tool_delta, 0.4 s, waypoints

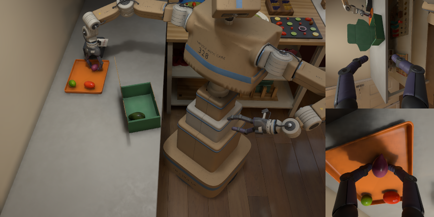R -405 1195 1358, -5 99 -13, 92 0 -38, 33, tips 0 -25 146, 0 25 147. L 300 1029 802, -85 37 38, 40 91 1, 57, tips 0 37 146, 0 -36 147. Base. Camera 1219, 0 76 65, 100 0 0

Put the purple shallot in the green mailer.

R499500493500500500484t500506498i500490497 L500500500500500500501t500500500i500500500 B500500500
